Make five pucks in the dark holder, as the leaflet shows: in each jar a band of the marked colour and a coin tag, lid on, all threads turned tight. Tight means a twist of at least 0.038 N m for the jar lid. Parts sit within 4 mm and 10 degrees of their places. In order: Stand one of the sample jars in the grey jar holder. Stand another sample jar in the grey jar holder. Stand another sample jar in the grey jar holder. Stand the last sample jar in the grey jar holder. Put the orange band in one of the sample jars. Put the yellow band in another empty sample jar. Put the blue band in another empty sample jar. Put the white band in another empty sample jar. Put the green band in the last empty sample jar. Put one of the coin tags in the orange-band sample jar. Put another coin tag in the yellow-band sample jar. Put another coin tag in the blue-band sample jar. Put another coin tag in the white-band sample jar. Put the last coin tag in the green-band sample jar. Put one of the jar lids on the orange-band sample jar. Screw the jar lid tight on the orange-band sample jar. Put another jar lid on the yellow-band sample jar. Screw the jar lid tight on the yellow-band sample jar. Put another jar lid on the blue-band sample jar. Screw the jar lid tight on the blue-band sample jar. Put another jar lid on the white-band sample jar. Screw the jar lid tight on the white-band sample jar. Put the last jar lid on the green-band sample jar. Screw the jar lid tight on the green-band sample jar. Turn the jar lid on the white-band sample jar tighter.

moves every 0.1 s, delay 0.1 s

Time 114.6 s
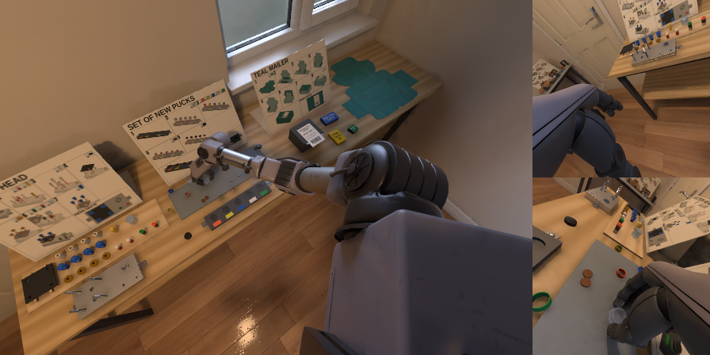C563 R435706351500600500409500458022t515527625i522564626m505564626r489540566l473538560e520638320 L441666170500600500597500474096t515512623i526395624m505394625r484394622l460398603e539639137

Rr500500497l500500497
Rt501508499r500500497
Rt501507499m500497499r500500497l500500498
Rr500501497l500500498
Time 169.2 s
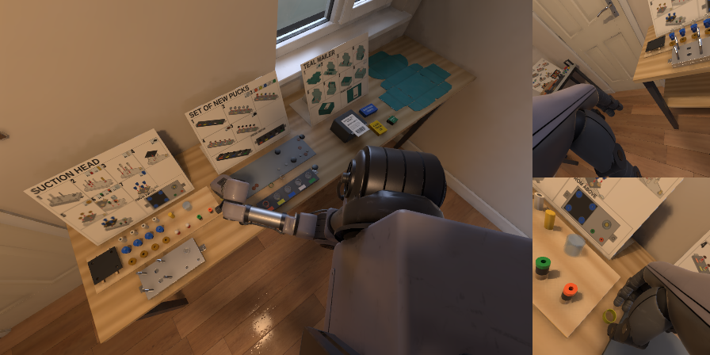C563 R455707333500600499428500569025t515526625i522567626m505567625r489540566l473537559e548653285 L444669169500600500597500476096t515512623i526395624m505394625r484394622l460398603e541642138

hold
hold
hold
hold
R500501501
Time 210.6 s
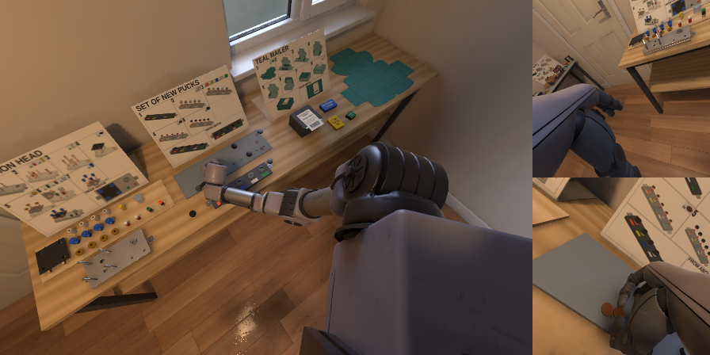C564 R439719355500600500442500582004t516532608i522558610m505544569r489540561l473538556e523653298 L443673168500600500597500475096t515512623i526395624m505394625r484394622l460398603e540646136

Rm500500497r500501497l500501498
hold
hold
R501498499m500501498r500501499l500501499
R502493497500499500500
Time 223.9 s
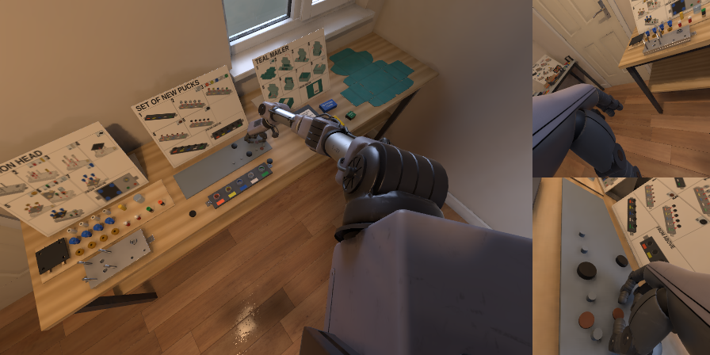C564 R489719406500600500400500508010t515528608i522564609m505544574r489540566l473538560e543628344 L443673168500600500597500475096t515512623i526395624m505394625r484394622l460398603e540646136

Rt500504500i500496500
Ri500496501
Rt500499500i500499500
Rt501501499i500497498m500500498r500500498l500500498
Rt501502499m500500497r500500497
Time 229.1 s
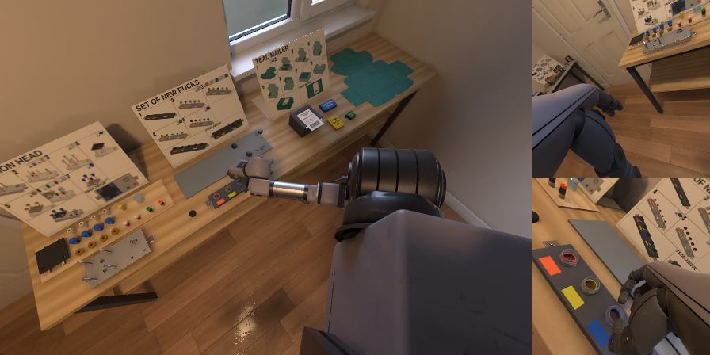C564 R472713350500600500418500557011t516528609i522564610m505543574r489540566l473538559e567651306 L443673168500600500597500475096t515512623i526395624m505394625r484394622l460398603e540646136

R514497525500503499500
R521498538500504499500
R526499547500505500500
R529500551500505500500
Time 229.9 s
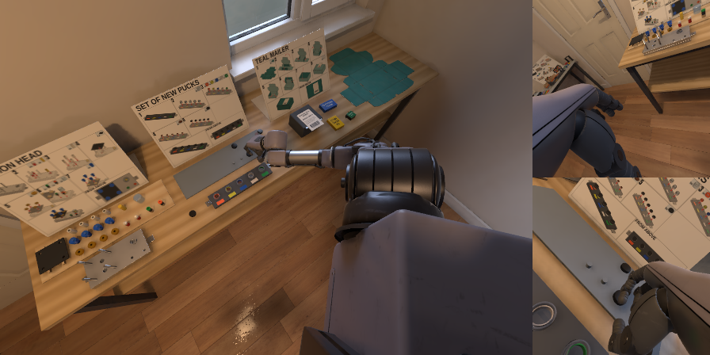C564 R491712383500600499425501567011t516528609i522564610m505543574r489540566l473538559e575633331 L443673168500600500597500475096t515512623i526395624m505394625r484394622l460398603e540646135

R517510530500503500500
R509507516
R503503504501501500500
hold
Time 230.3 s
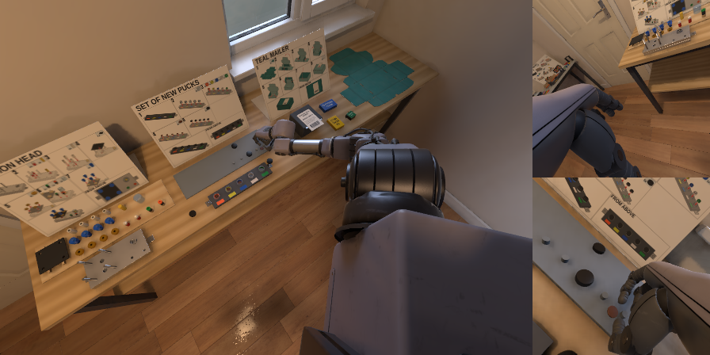C564 R498716397500600499429501570011t516528609i522564610m505543574r489540566l473538559e573631335 L443673168500600500597500475096t515512623i526395624m505394625r484394622l460398603e540646136

hold
hold
hold
R495502500
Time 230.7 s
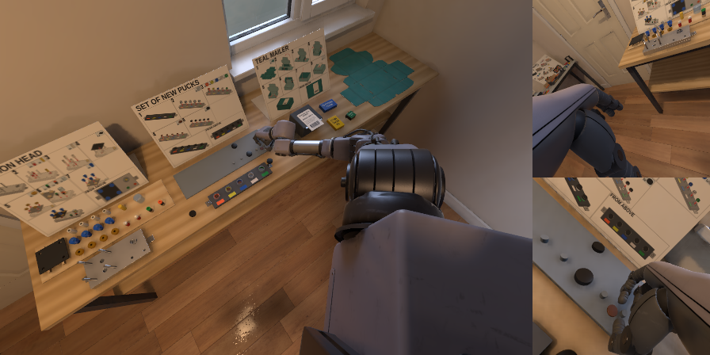C564 R498716396500600500429500570011t516528609i522564610m505543574r489540566l473538559e573631334 L443673168500600500597500475096t515512623i526395624m505394625r484394622l460398603e540646136

R492504499
R493507499
R498508499
R500506499
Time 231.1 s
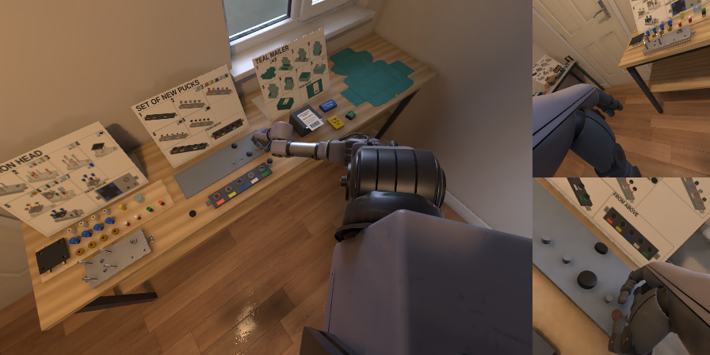C564 R496718396500600500429500570011t516528609i522564610m505543574r489540566l473538559e570634333 L443673168500600500597500475096t515512623i526395624m505394625r484394622l460398603e540646136

R501503500
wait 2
Rt500501500i500498500
Rt500504500i500495500
hold
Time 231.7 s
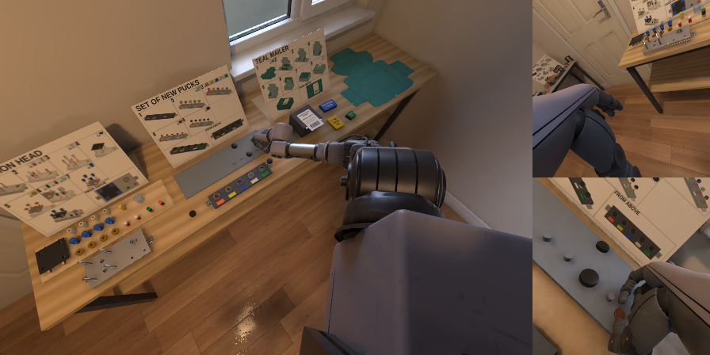C564 R496719396500600500429500570010t516528608i522564609m505543574r489540566l473538559e570635332 L443673168500600500597500475096t515512623i526395624m505394625r484394622l460398603e540646136

Rt500504500i500495500
Ri500495500
Rt500498500i500499500
R501502500t500501499i500498499m500500499r500500499l500500499
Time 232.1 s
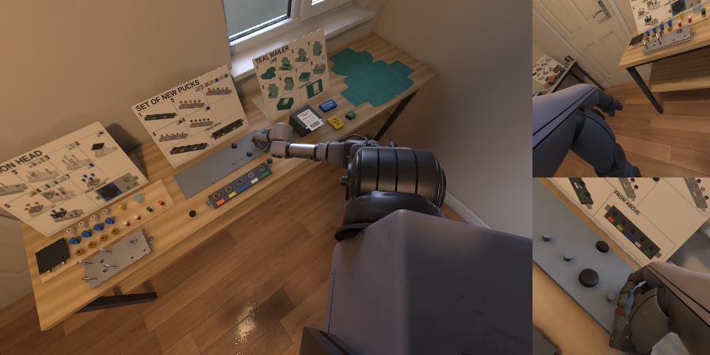C564 R496719396500600500429500570004t516531609i522559610m505543574r489540566l473538559e570635332 L443673168500600500597500475096t515512623i526395624m505394625r484394622l460398603e540646136

Rt500503498i500497498m500500497r500500497l500500497
Rt500505499i500496499
Rm500500497r500500497l500500498
Rt501504499i500496498m500500497r500500497l500500498
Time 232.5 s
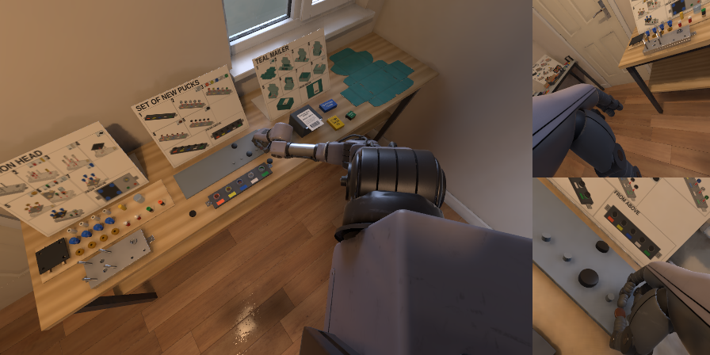C564 R496719396500600500429500570004t515531608i522558609m505544571r489540563l473538556e569635332 L443673168500600500597500475096t515512623i526395624m505394625r484394622l460398603e540646136

Rm500500497l500500498
Rm500500497r500500497l500500498
hold
Rm500500497r500501498l500501498
R501501499
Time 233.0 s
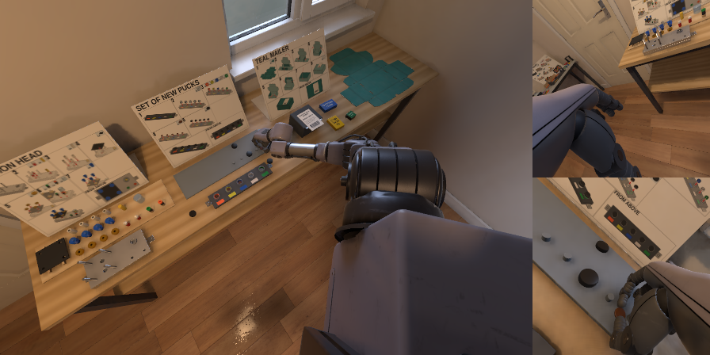C564 R496719396500600500429500570004t516531608i522558609m505544567r489540559l473538554e569635332 L443673168500600500597500475096t515512623i526395624m505394625r484394622l460398603e540646136

R501498499
R500493497m500501499r500501499l500501499
R496484488
R493477475
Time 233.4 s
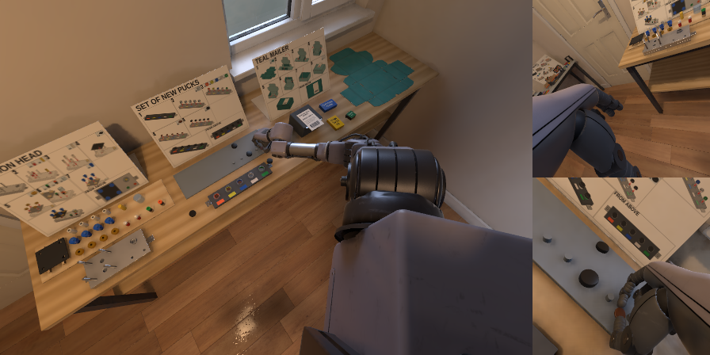C564 R496718396500600500429500570005t516531608i522558609m505544565r488541558l473539552e571634333 L443673168500600500597500475096t515512623i526395624m505394625r484394622l460398603e540646136

R490480460
R487486450
R485493445
R486498448
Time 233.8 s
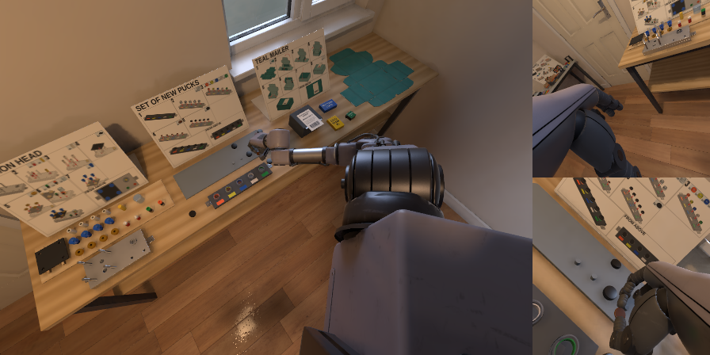C564 R491709379500600501429500570005t516531608i522558609m505545564r488542557l472539552e578633330 L443673168500600500597500475096t515512623i526395624m505394625r484394622l460398603e540646136

R488499457
R490499468
R495500483
hold
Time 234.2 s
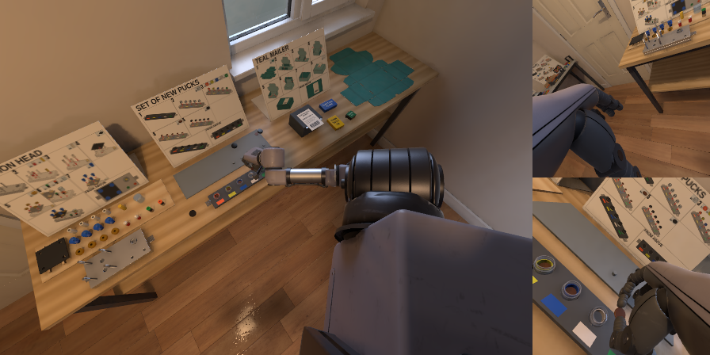C564 R486708360500600501429500570005t516531608i522558609m505545564r488542557l472539552e579641317 L443673168500600500597500475096t515512623i526395624m505394625r484394622l460398603e540646136

hold
hold
R497509498
R494516496
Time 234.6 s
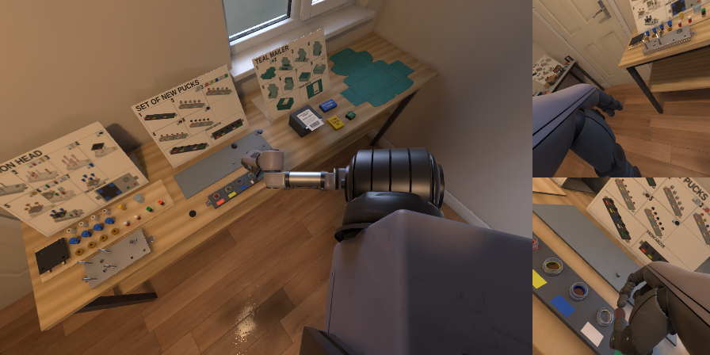C564 R486709359500600500429500570005t516531608i522558609m505545564r488542557l472539552e579642315 L443673168500600500597500475096t515512623i526395624m505394625r484394622l460398603e540646136

R494513497
R498507499
R500503501
R500502500i500497499
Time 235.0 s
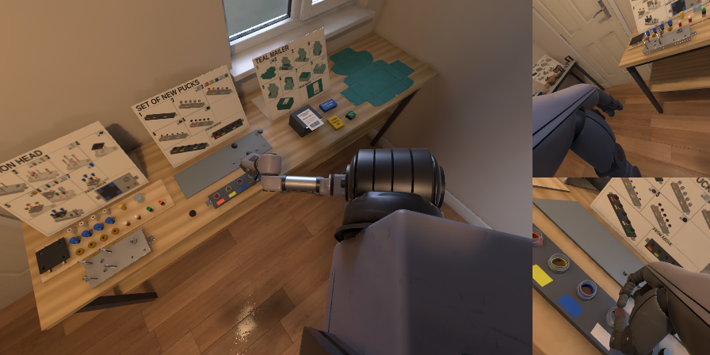C564 R484714358500600500429500570005t516531608i522558609m505545564r488542557l472539552e575645311 L443673168500600500597500475096t515512623i526395624m505394625r484394622l460398603e540646136

Rt500501500i500499500
Rt500499500i500501500
hold
Rt500498500i500501500
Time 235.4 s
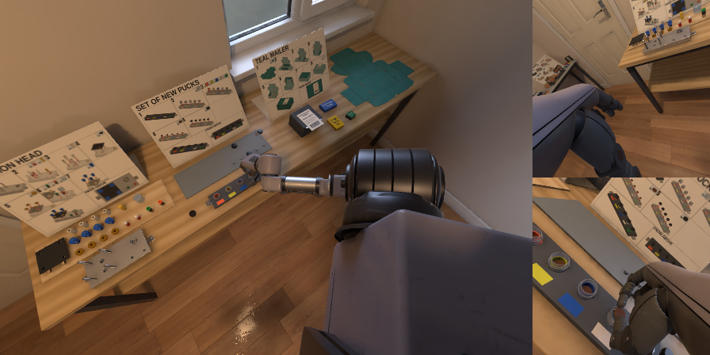C564 R484714358500600500429500570005t516531608i522558610m505545564r488542557l472539552e575646311 L443673168500600500597500475096t515512623i526395624m505394625r484394622l460398603e540646136

Rt500496500i501506500m500499504r500499504l500499503
Rt500498500m500499507r500499505l500499505
Rm500499507r500499506
Ri500501500m500500505r500499505l500499504
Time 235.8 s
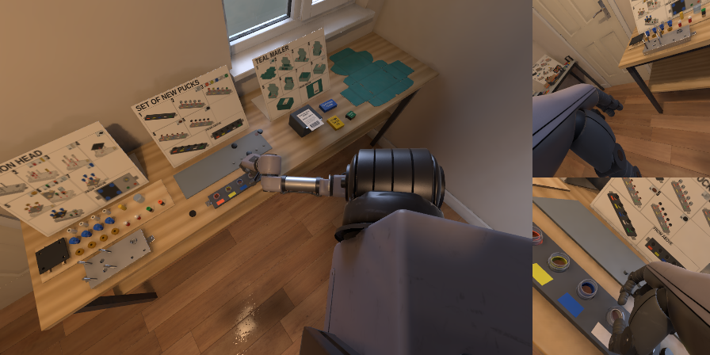C564 R484714358500600500429500570010t515528608i522564609m505543568r489541561l473538555e575646311 L443673168500600500597500475096t515512623i526395624m505394625r484394622l460398603e540646136

Rm500500503l500499503
hold
Rl500500501
hold
R500499500
R500496500
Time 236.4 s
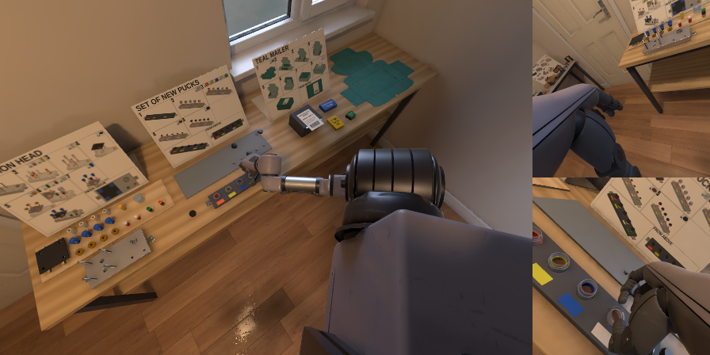C564 R484714358500600500429500570011t515528608i522565609m505543574r489540566l473538559e575646311 L443673168500600500597500475096t515512623i526395624m505394625r484394622l460398603e540646136

R501493502
R502494513500501500500
R503497526500502500500
R504498539500503500500
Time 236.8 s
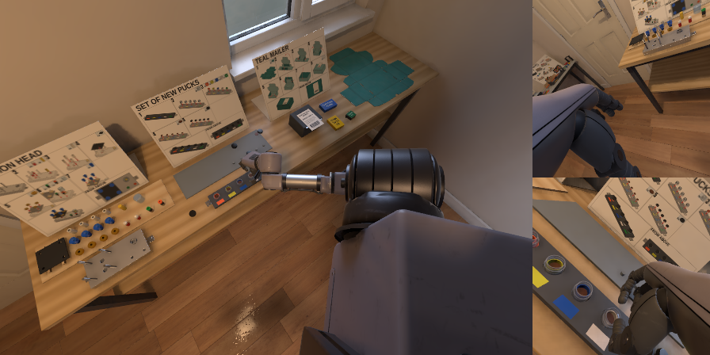C564 R484712360500600500429500571011t515528608i522565609m505543574r489540566l473538559e576644314 L443673168500600500597500475096t515512623i526395624m505394625r484394622l460398603e540646136

R506499548500504500500
R507499553500505500500
R507499552500505500500
R506500551501504500500
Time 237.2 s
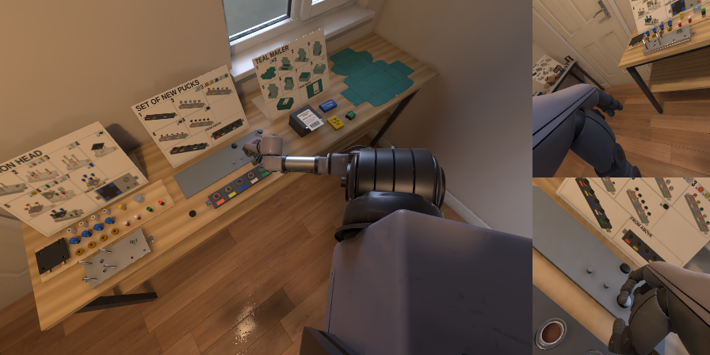C564 R487712380500600499434501575011t515528608i522565609m505543574r489540566l473538559e573638327 L443673168500600500597500475096t515512623i526395624m505394625r484394622l460398603e540646135

R507501553501504500500
R507503553501504500500
R506506550501504500500
R505509541500504500500
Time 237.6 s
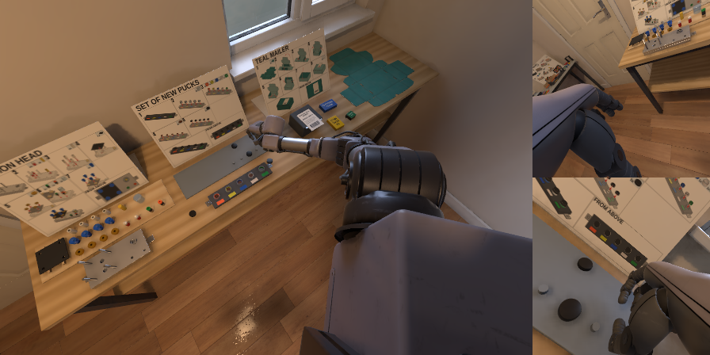C564 R490712404500600500439500579011t515528608i522565609m505543574r489540566l473538559e563634335 L443673168500600500597500475096t515512623i526395624m505394625r484394622l460398603e540646136

R503511530500503500500
R502508516
R500504503501501499500
hold
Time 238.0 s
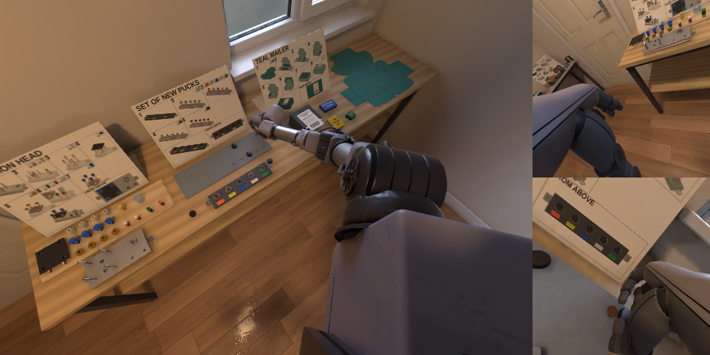C564 R491715418499600499442500581011t515528608i522565609m505543574r489540566l473538559e550635338 L443673168500600500597500475096t515512623i526395624m505394625r484394622l460398603e540646136

hold
hold
R500500500
R498501500
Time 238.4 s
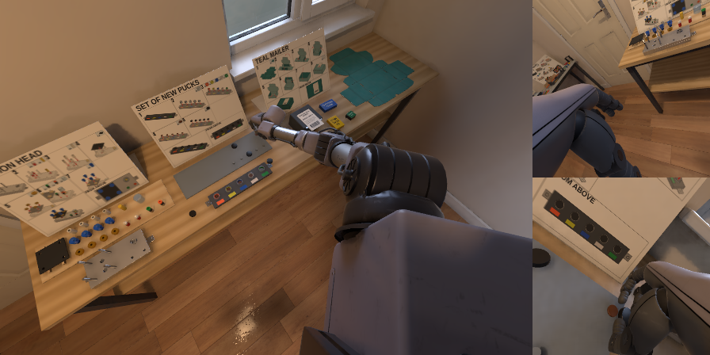C564 R491716418500600500443500582011t515528608i522565609m505543574r489540566l473538559e550635338 L443673168500600500597500475096t515512623i526395624m505394625r484394622l460398603e540646136

R493503500
R492505500
R496508500
R500507500
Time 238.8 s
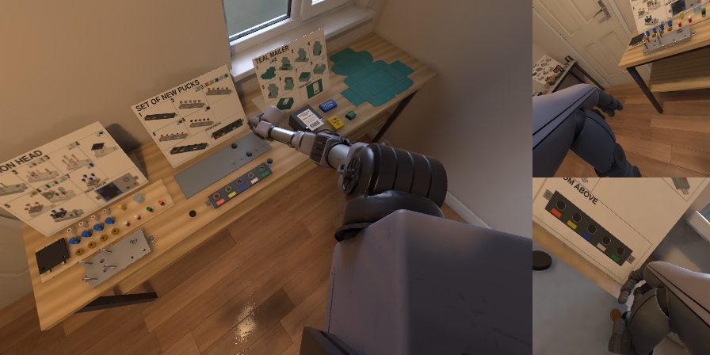C564 R489717418500600500442500582011t515528608i522565609m505543574r489540566l473538559e546636337 L443673168500600500597500475096t515512623i526395624m505394625r484394622l460398603e540646136

R500504500
R500502500
hold
Rt500501500i500499500
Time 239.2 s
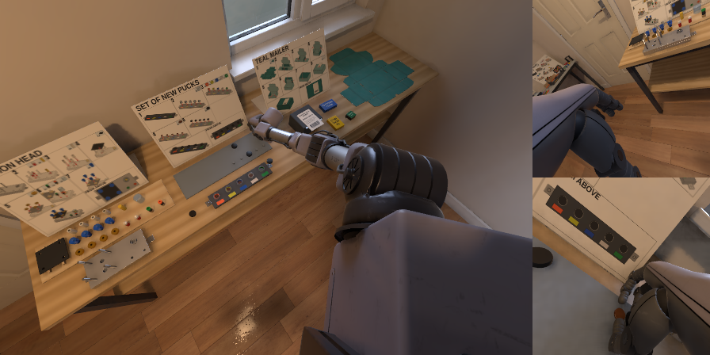C564 R489719418500600500442500582010t516528608i522564609m505543574r489540566l473538559e544636336 L443673168500600500597500475096t515512623i526395624m505394625r484394622l460398603e540646136

Rt500505500i500496500
hold
Ri500496500
Ri500496501
Rt500499501i500498501
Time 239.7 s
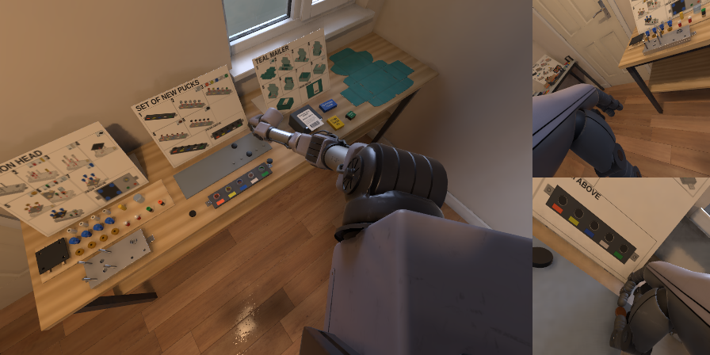C564 R489719418500600500442500582004t516532608i522560609m505543574r489540566l473538559e544636336 L443673168500600500597500475096t515512623i526395624m505394625r484394622l460398603e540646136

Rt500500499i500499499
R501502499t501502498i500498498m500500497r500500497l500500498
hold
Rt501504499i500496499m500500497r500500497l500500497
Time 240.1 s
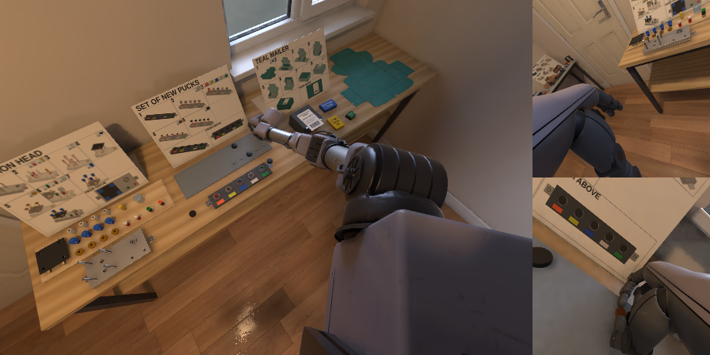C564 R489719418500600500442500582004t516532607i522559609m505543572r489540564l473538558e544636336 L443673168500600500597500475096t515512623i526395624m505394625r484394622l460398603e540646136

Rt500504499m500500497r500500497
Rm500500497l500500498
Rm500500497r500500497l500500498
hold
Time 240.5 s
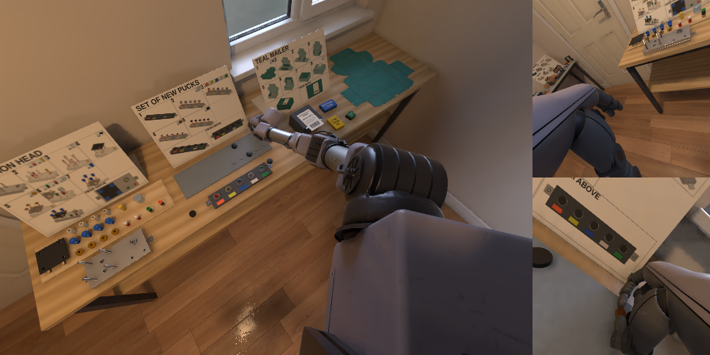C564 R489719418500600500442500582004t515532608i522559609m505543568r489540560l473538555e544636336 L443673168500600500597500475096t515512623i526395624m505394625r484394622l460398603e540646136

Rm500500497r500501498l500501498
hold
R501498499
R501493497m500501499r500502499l500501499
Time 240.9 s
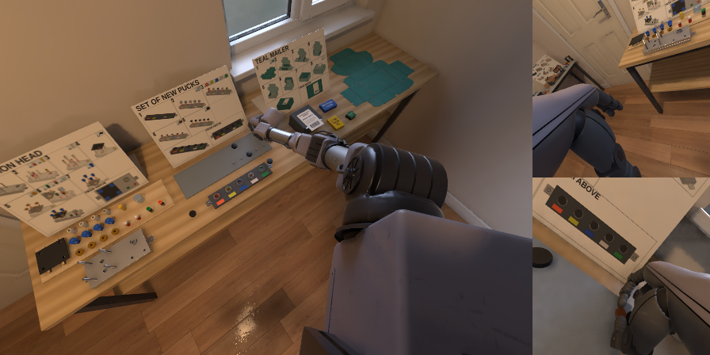C564 R489719418500600500443500582004t515532608i522559609m505543565r488541558l473539553e544636336 L443673168500600500597500475096t515512623i526395624m505394625r484394622l460398603e540646136

R503485488
R505480475
R508482459
R509486448
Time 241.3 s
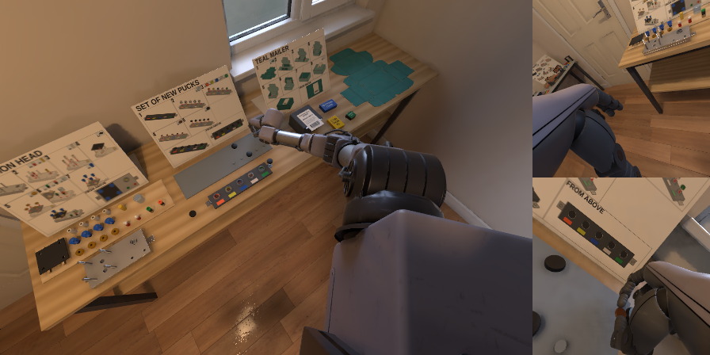C564 R491712410500600500443500582004t515532608i522559610m505544564r488542557l472539552e556635336 L443673168500600500597500475096t515512623i526395624m505394625r484394622l460398603e540646135

R509491442
R510495444
R510498444
R510499445
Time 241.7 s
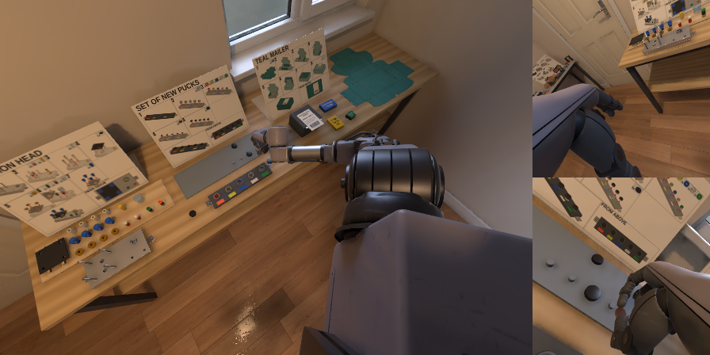C564 R495709385500600501443500582004t515532608i522559610m505544564r488543557l472539552e576632332 L443673168500600500597500475096t515512623i526395624m505394625r484394622l460398603e540646136

R507500454i500495498
R505500466
R503501483
R501500495
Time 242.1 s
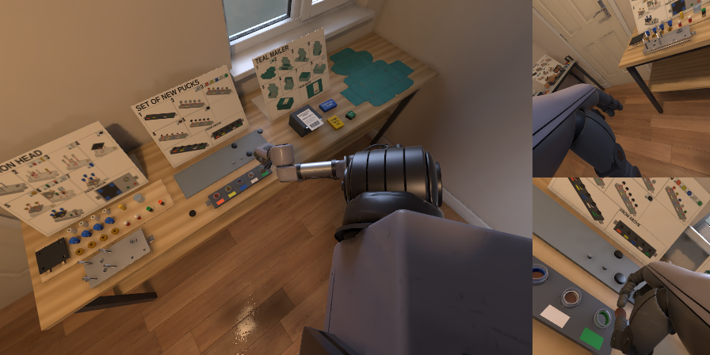C564 R498709368500600500442500582004t515532608i522559610m505544564r488543557l472539552e585633323 L443673168500600500597500475096t515512623i526395624m505394625r484394622l460398603e540646136

hold
R500500500
hold
hold
R496508498
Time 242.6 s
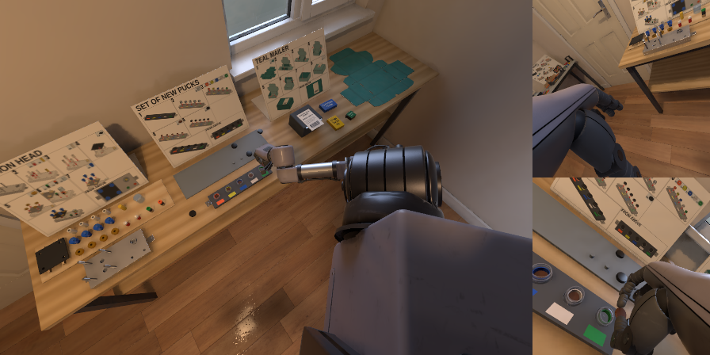C564 R498709367500600500442500582004t515532608i522559610m505544564r488543557l472539552e586633323 L443673168500600500597500475096t515512623i526395624m505394625r484394622l460398603e540646136

R492515497
R493514496
R497508499
hold
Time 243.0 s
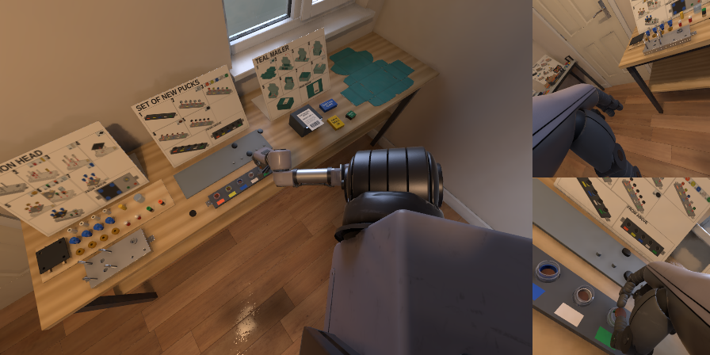C564 R496714366500600499442501582004t515532608i522559610m505544564r488543557l472539552e583638318 L443673168500600500597500475096t515512623i526395624m505394625r484394622l460398603e540646136

R500501500t502503499i500496498
Rt501501500i500499499
Rt500499500i500501500
hold
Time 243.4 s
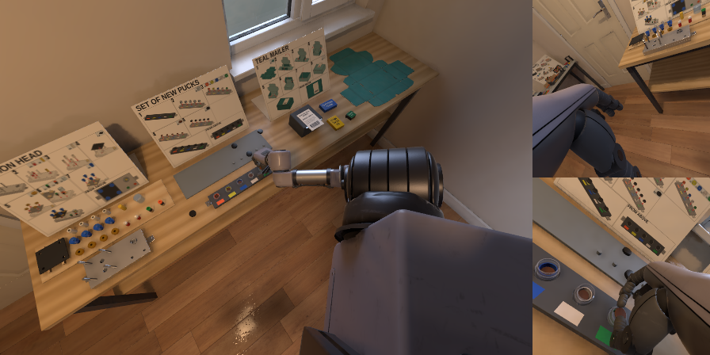C564 R496714366500600500442500582005t516532608i522559610m505544564r488543557l472539552e582639317 L443673168500600500597500475096t515512623i526395624m505394625r484394622l460398603e540646136

Rt499499500i500502500
Rt500497500i501505500m500499503r500499503l500499502
Rt500496500i501505500
Rt500498500m500499505r500499504l500499504
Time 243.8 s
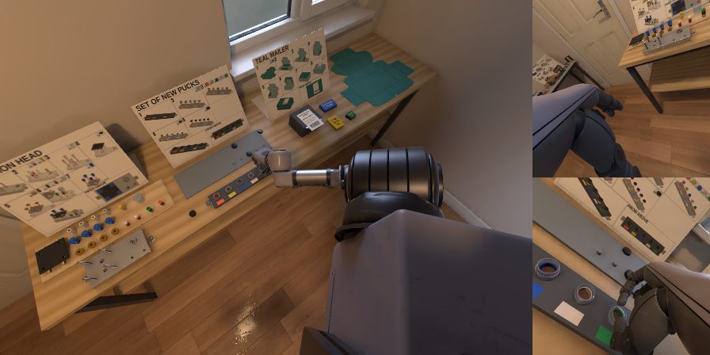C564 R496714366500600500442500582008t515529608i522562610m505544566r488542559l473539553e582639317 L443673168500600500597500475096t515512623i526395624m505394625r484394622l460398603e540646136

Rm500500505r500499505l500499504
Rm500500505l500499504
Rm500500504r500499503
Rr500499502
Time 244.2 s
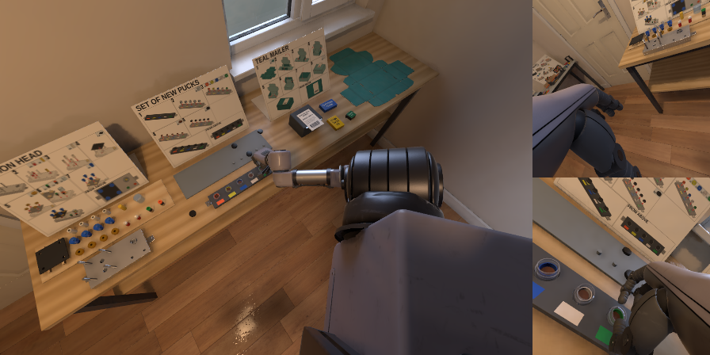C564 R496714366500600500442500582010t515528608i522565610m505543572r489541564l473537558e582639317 L443673168500600500597500475096t515512623i526395624m505394625r484394622l460398603e540646136

Rl500500501
Rr500500501
hold
R500499500t500498500i500502500
R500496500t500495500i500505500
R499493502500498500500
R493494512500489500500i500503500
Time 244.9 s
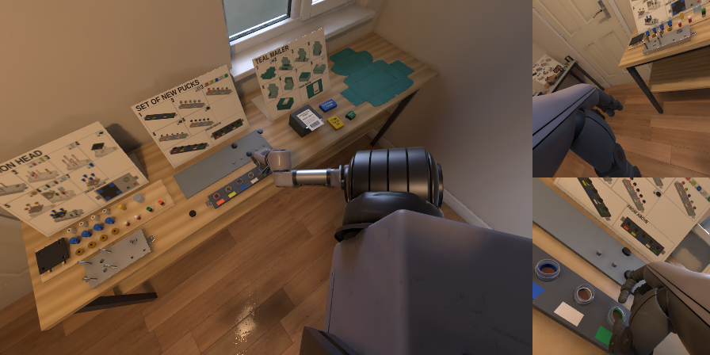C564 R496714366500600500442500582014t515526608i523567610m505543574r489540566l473537559e582639318 L443673168500600500597500475096t515512623i526395624m505394625r484394622l460398603e540646136

R487497523500480500500
R483498530500475500500
R481500532500473500500
R480502533500472500500
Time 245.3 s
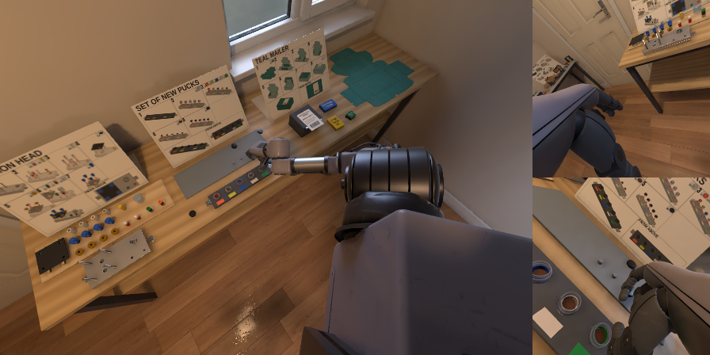C564 R491712374501600500423501564018t515523608i523570610m505543574r489540566l473537559e579634327 L443673168500600500597500475096t515512623i526395624m505394625r484394622l460398603e540646136

R481506532500473500500
R484508527500477501500
R490506514500486501500
R497501503501495500500
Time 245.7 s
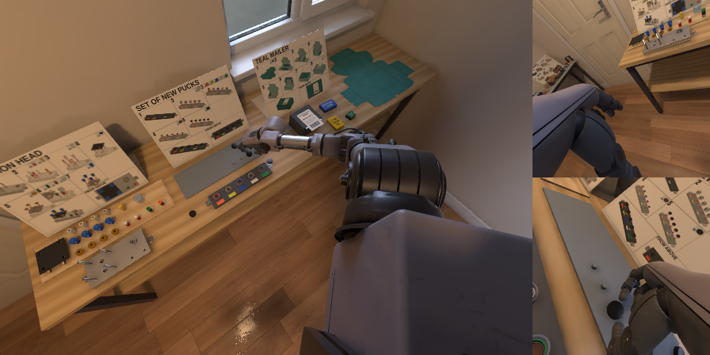C564 R483715388500600500404500529018t515523608i523570610m505543574r489540566l473537559e564633337 L443673168500600500597500475096t515512623i526395624m505394625r484394622l460398603e540646136

hold
R500501499500500500500
hold
R500500500
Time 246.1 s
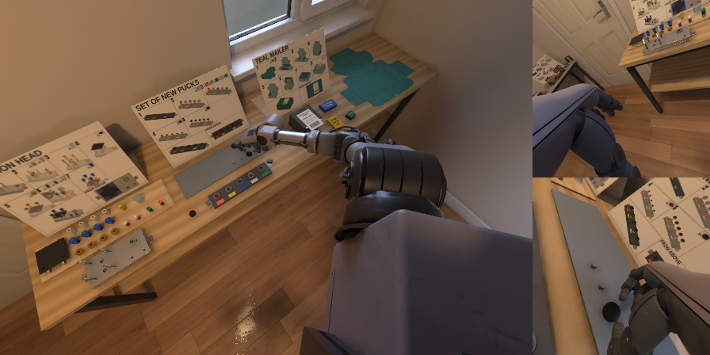C564 R482715389500600500403500525018t515523608i523570610m505543574r489540566l473537559e563633338 L443673168500600500597500475096t515512623i526395624m505394625r484394622l460398603e540646136

R500500499
R497503497
R494507495
R495509497
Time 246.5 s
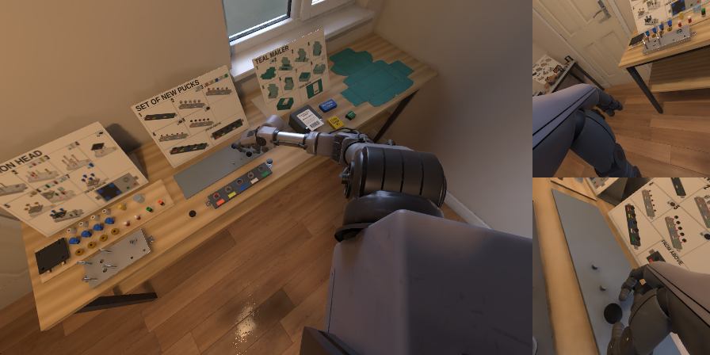C564 R481716388500600500403500525018t515523608i523570610m505543574r489540566l473537559e562633337 L443673168500600500597500475096t515512623i526395624m505394625r484394622l460398603e540646136

R498510500
R500507500
R500503500
R501502500
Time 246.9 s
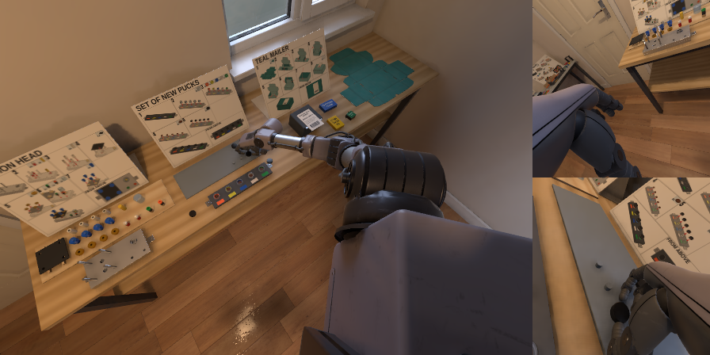C564 R480719388500600500403500525018t515523608i523569609m505543574r489540566l473537559e559636335 L443673168500600500597500475096t515512623i526395624m505394625r484394622l460398603e540646136

hold
Rt501501501i500499501
Rt501505500i500496500
hold
Ri500495500
R501502499t500499500i500499500
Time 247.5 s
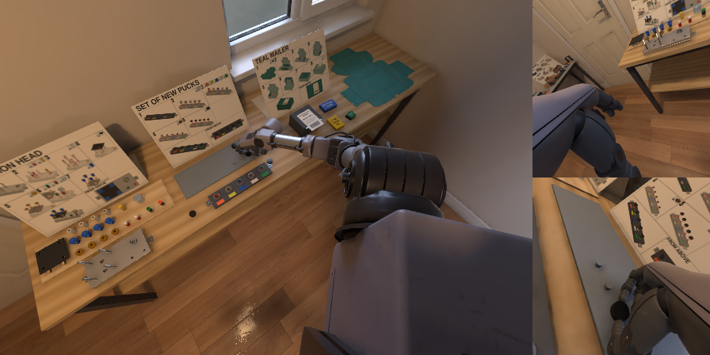C564 R480719388500600500403500525013t516526608i523567609m505543574r489540566l473537559e559636335 L443673168500600500597500475096t515512623i526395624m505394625r484394622l460398603e540646136

Rt500502499i500496498m500500498r500500498l500500499
Rt500506498i499494497m500500497r500500497l500500497
Rm500500497r500500497
Rt501507499i500493498m500500497r500500497l500500497
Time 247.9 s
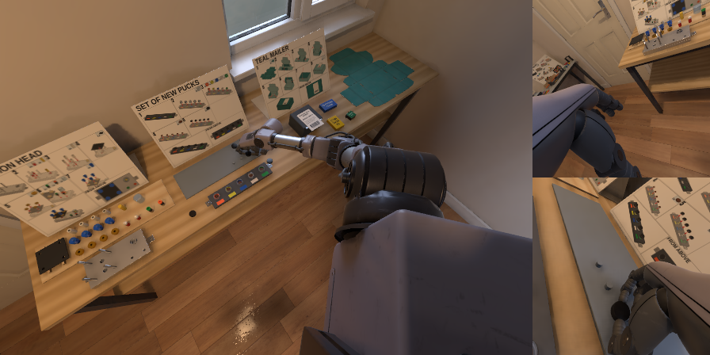C564 R480719388500600500403500525012t515527607i523565608m505543571r489540564l473537557e559636335 L443673168500600500597500475096t515512623i526395624m505394625r484394622l460398603e540646136

Rm500500497r500500497l500500498
Ri499493498m500500497r500500497l500500498
Rt501508498i499492497m500500497r500500497l500500498
R501503500
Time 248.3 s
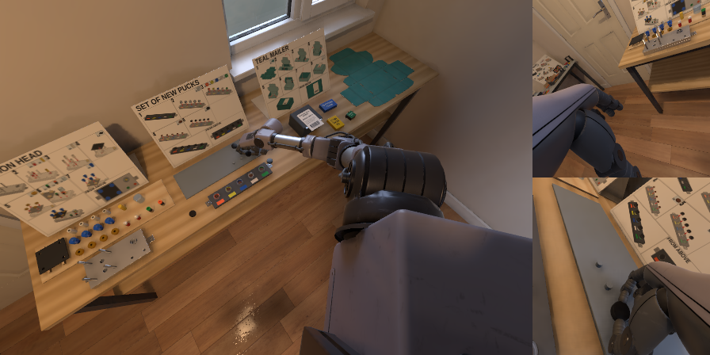C564 R480719388500600500403500525012t515527608i523565609m505543568r489540560l473537555e559636335 L443673168500600500597500475096t515512623i526395624m505394625r484394622l460398603e540646136

Rm500500497r500501498l500501498
hold
R501502499
Rm500501498r500501498l500501499
hold
